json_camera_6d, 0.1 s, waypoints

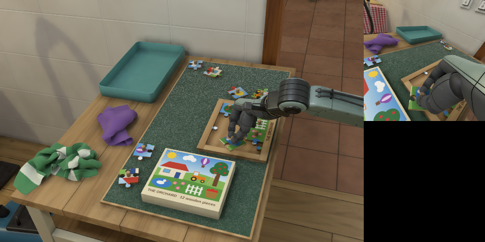R 151 43 1127, -31 79 54, -20 -60 77, 0, tips 19 42 148, 22 68 150, 8 54 76, -13 52 67. Camera 1674, -6 -78 -62
{"arm": {"position": [0.151, 0.043, 1.127], "rotation": [-0.931, -0.129, -0.343, -0.200, -0.605, 0.771], "gripper": 0.000, "thumb": [0.019, 0.042, 0.148], "index": [0.022, 0.068, 0.150], "middle": [0.008, 0.054, 0.076], "ring": [-0.013, 0.052, 0.067]}}

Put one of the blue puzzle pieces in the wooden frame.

{"arm": {"position": [0.165, 0.038, 1.134], "rotation": [-0.951, -0.204, -0.233, -0.057, -0.625, 0.778], "gripper": 0.001, "thumb": [0.020, 0.051, 0.146], "index": [0.023, 0.060, 0.147], "middle": [0.008, 0.054, 0.076], "ring": [-0.013, 0.052, 0.067]}}
